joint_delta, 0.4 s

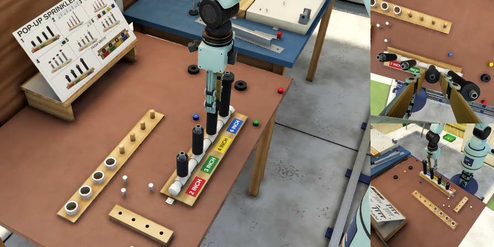R joints 13 32 119 -1 29 -21, 668 -147 197, 0 -1 -100, 15 -99 1, 48. Torso joints 165. Camera 252 834 1109, 34 -64 -69, -88 -47 0

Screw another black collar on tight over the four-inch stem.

R502502497507506867496
